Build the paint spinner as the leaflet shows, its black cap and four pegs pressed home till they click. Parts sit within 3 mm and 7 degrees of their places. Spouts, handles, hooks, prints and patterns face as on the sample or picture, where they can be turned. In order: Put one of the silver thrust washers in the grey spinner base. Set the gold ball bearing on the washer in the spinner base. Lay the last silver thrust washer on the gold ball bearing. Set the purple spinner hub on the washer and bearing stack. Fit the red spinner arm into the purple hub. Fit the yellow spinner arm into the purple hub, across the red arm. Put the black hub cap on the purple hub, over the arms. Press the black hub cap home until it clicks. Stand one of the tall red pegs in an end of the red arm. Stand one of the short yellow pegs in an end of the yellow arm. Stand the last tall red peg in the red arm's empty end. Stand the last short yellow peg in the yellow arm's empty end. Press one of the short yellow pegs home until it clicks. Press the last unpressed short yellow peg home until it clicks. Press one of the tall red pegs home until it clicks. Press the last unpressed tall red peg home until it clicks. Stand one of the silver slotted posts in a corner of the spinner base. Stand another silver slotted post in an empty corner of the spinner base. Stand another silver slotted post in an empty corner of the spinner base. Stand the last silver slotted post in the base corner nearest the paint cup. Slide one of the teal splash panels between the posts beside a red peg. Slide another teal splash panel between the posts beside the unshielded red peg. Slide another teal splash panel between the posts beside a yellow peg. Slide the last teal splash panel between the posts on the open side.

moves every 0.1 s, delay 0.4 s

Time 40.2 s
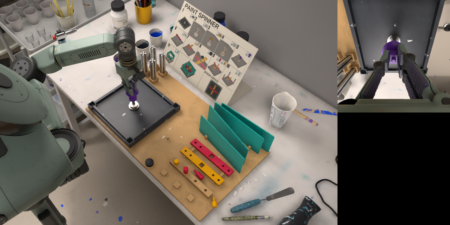C553 R464760474500600500427500431015e378721458

R500509500
hold
hold
R500500500500500500513
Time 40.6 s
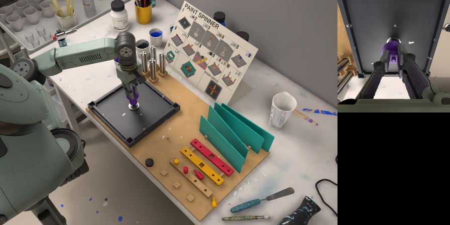C553 R464766474500600500427500431015e377723458

hold
hold
hold
R500499500
